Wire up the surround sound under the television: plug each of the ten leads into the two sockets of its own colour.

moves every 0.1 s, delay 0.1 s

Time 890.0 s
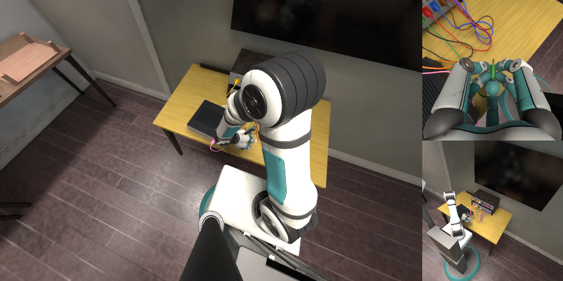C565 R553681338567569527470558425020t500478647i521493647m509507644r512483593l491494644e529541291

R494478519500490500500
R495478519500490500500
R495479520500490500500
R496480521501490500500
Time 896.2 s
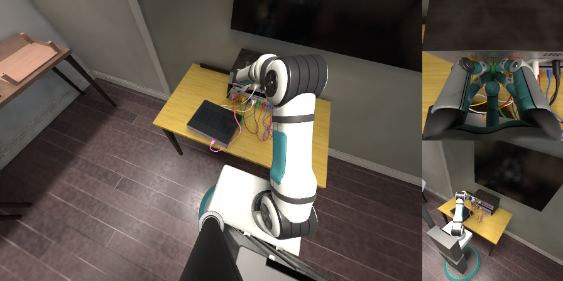C565 R549669430524575562532554422021t500478647i521493647m508508644r512483593l490496644e545557313

R504498507
R503498505
hold
R502499501i502497501
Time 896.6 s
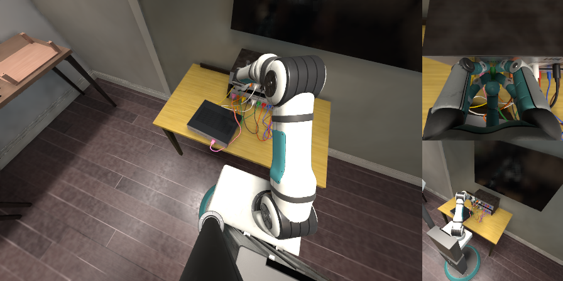C565 R550669432524575562532554422021t500478646i520495646m507510645r512483593l489498645e545558315

R501499499t500500499i503496501
Ri504495501
R501499500t500499500
Rt500499501i504496502
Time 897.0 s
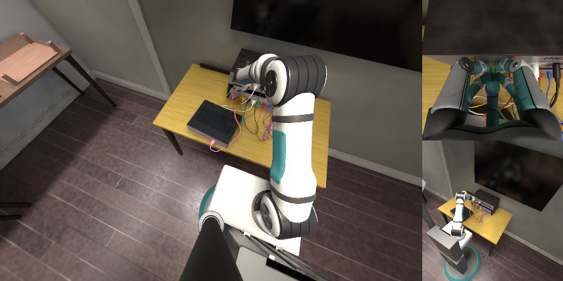C565 R550669431524575562532554422021t500478646i521492646m508509644r512483593l490497644e545557314

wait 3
Ri500501500m501502499l497499499
Ri500502500m505506500l492498500
Rm505506500
Rm505506500l492497500
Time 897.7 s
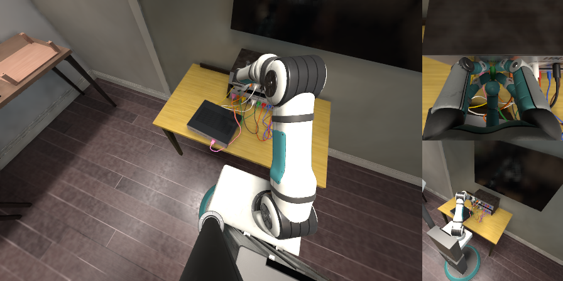C565 R550669431524575562532554422023t500478646i520494646m510512644r512483593l486496644e545557314

Rt500500499i502499501m502503500l497499500
Rt500501499i502498502m499500500l501500500
hold
Rt500499501i502497501m499498500
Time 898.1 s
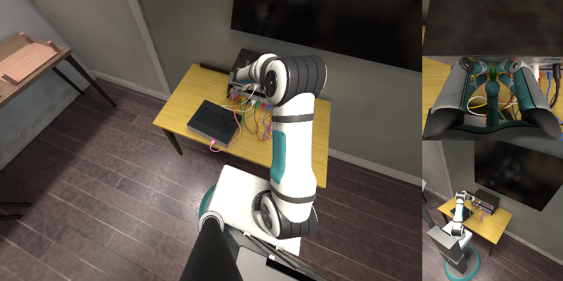C565 R550669431524575562532554422025t500479645i520495647m512516644r512483593l482494644e545557314

Ri503496500m499499500
Ri504494500l501500500
Ri505493500
Ri506493501
R501499499501500500500i507493503
R499499493503500498500i507493504
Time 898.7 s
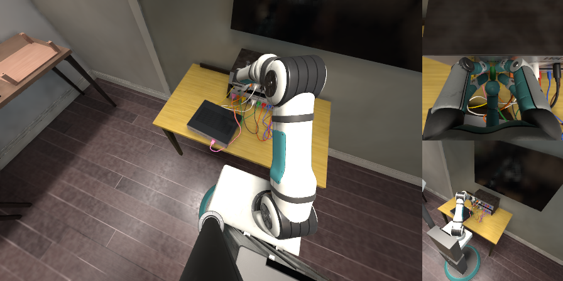C565 R550669431524575562532554422025t500478646i520493645m511514644r512483593l484495644e545557314

R497500488506500497500i505495504
R497500490i503500503
Ri497504499m499499501l500500501
R500499498i496505498m499499502l500500502
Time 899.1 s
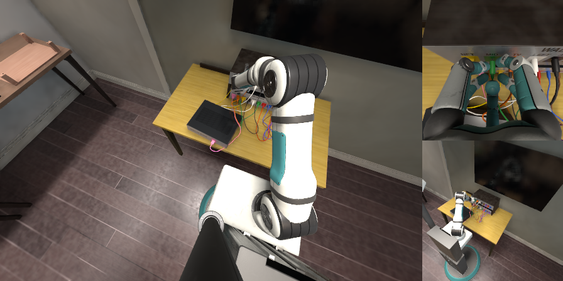C565 R549669428526570566534558426025t500478647i526488649m511514644r512483593l484495644e544556312

Ri496504498
hold
Ri498501499
R500499498
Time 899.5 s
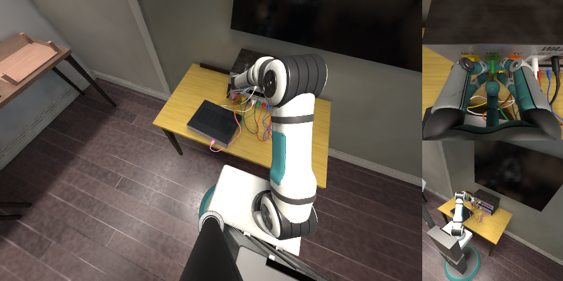C565 R549670428526570566534558425024t500478647i522493647m510513646r512483593l484495646e544556312

R499499497501500500500
hold
R500499498m499500501
hold
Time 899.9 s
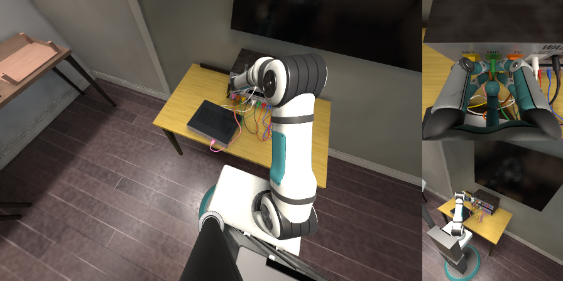C565 R548670427526570567534558426024t500478647i521493647m510513647r512483593l484495646e543556312

hold
R501499498
hold
Rm493490496l509503498
Rm491487491l513504493
Rm491487491l514505493
Rm491487489l514505490
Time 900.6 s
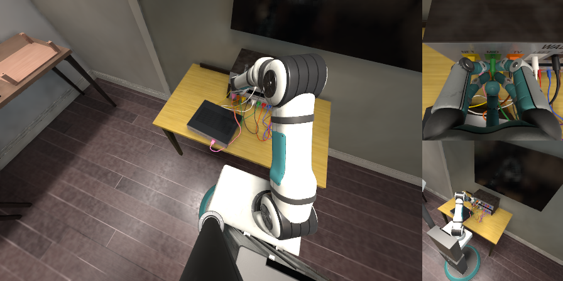C565 R548670427526570567534558426018t500478647i521493647m505506644r512483593l490496644e543556312

Rm490488489l514507489
Rm489489489
Rl513508490
hold
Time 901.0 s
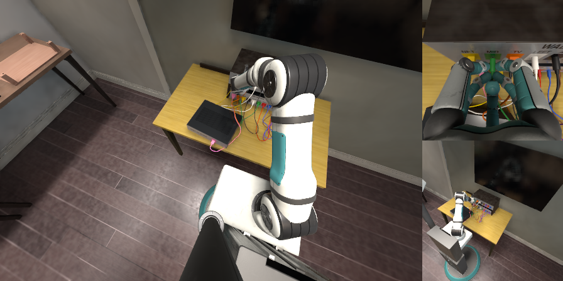C565 R548670427526570567534558426018t500478647i521493647m506505643r512483593l492495643e543556312

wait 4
R501499499
hold
hold
R503499500
R504498502
R505497505
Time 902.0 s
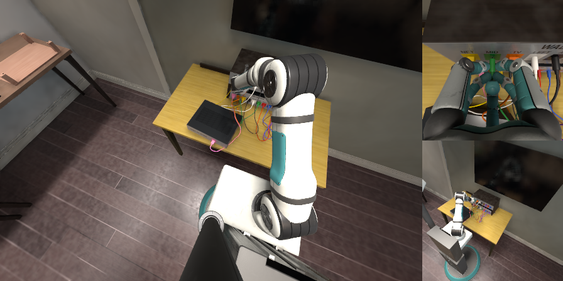C565 R549670427526570566534558426018t500478647i521493647m505506643r512483593l492496643e544556312

R505497508
R506496511
R506496513
R507495512
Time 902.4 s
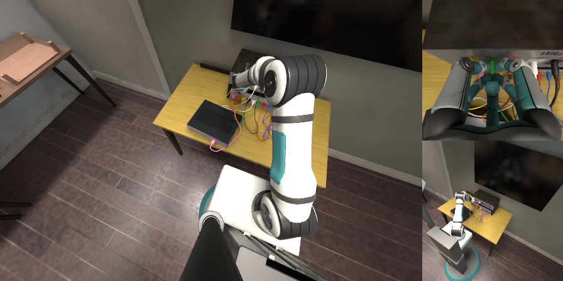C565 R550669430526570566534558425019t500478647i521493647m504509643r512483593l489501643e545557314

R507494511
R506495510
hold
hold
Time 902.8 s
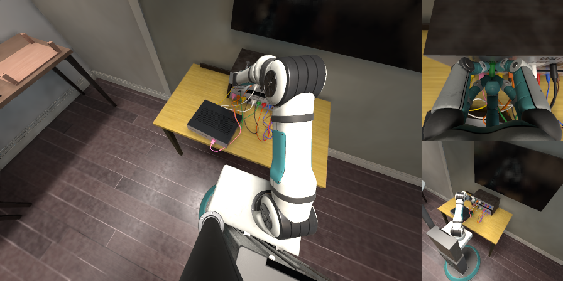C565 R551668432526571566533557425021t500478646i521493646m500512643r512483593l486503644e545557314

hold
Rt500501499i501500501
hold
Rt500499500i501500500
Rt500499501i501499500
R505498507i502499500
R503499503i502498501
R501501497
R500502494i500500501
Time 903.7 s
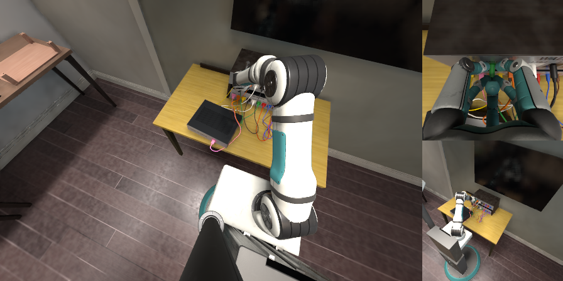C565 R550668431526570566533558425020t500478647i522492647m501510643r512483593l487501644e545556313

R499502493i499501500m492487490l516505490
R499501495
hold
R500499497
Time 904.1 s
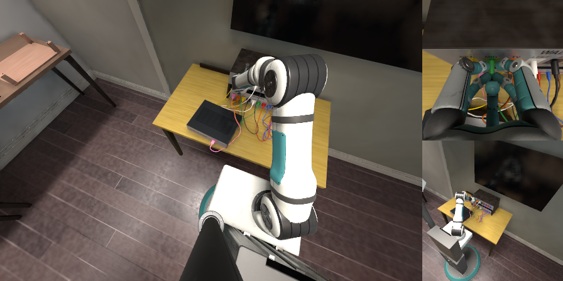C565 R550670429526570567534558426018t500478647i522493647m505505642r512483593l491496643e544556312

hold
Rm502504500l497500499
Rm504507500l492498500
hold
Rm504507500l492498500
